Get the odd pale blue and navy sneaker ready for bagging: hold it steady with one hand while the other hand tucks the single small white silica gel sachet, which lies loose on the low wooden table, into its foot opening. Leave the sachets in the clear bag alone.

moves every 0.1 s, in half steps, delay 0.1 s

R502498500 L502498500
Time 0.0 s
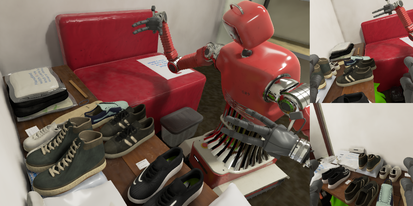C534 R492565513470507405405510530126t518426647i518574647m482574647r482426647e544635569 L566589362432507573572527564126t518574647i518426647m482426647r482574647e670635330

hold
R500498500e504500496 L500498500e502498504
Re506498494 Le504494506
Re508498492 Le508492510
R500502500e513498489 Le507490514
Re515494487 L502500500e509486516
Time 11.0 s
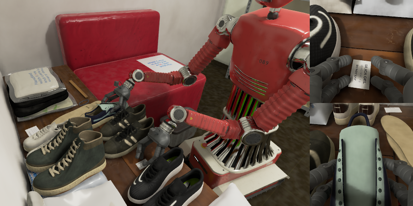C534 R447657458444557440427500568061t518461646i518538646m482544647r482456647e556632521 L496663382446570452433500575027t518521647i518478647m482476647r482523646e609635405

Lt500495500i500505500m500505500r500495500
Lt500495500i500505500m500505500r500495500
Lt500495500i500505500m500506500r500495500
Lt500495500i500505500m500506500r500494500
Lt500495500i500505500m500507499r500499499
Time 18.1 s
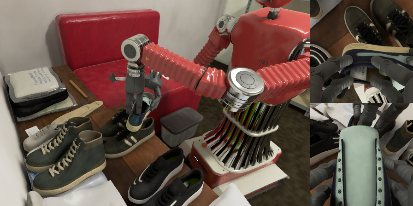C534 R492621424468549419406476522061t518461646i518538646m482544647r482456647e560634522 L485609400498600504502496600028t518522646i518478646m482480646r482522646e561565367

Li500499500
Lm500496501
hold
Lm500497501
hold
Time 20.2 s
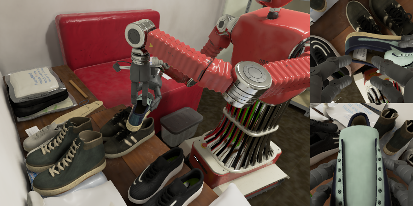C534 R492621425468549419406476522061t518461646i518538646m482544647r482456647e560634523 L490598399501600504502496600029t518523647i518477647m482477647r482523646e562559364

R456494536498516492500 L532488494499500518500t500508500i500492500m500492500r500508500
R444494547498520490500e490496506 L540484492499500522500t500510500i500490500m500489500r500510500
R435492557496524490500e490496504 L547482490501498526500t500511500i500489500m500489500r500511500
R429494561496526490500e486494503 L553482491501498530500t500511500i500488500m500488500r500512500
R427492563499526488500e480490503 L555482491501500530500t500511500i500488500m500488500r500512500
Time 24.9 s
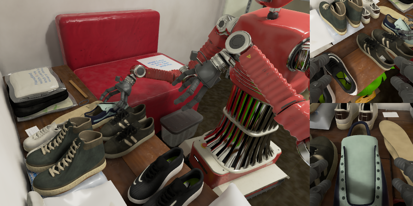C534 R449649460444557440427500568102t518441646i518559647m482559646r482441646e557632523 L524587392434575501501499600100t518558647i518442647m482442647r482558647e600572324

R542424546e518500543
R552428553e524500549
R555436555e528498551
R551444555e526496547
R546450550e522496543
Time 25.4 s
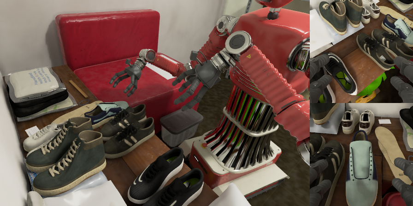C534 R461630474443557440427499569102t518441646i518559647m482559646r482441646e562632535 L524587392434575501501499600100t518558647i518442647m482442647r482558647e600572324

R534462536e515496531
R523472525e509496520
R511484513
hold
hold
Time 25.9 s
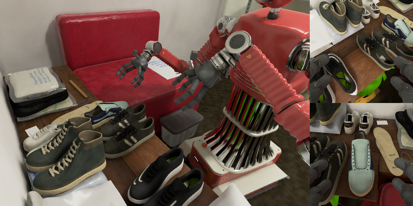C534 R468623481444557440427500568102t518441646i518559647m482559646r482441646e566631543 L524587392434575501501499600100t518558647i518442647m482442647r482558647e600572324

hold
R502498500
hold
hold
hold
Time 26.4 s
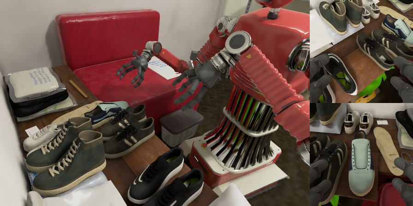C534 R468623481444557440427500568102t518441646i518559647m482559646r482441646e566631543 L524587392434575501501499600100t518558647i518442647m482442647r482558647e600572324

hold
hold
hold
hold
hold
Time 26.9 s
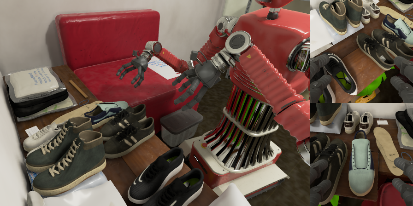C534 R468623481444557440427500568102t518441646i518559647m482559646r482441646e567631543 L524587392434575501501499600100t518558647i518442647m482442647r482558647e600572324

done
